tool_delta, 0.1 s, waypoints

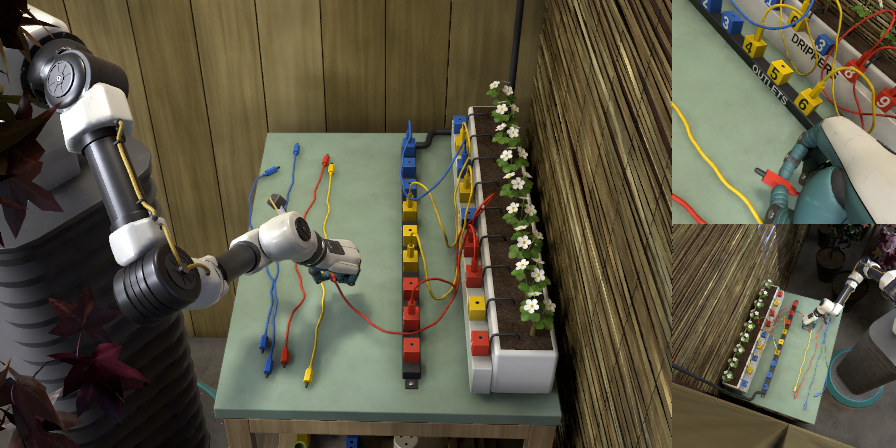R -44 1192 1233, -7 98 17, 92 0 39, 1, tips 19 32 108, 19 53 110, 7 44 67, -10 42 59, -21 40 54. Base. Camera 1242, -2 65 76, 100 4 0

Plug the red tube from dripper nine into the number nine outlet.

R500500507500501500499t501512492i504483487m500501499r500500499l500500500 B499500500
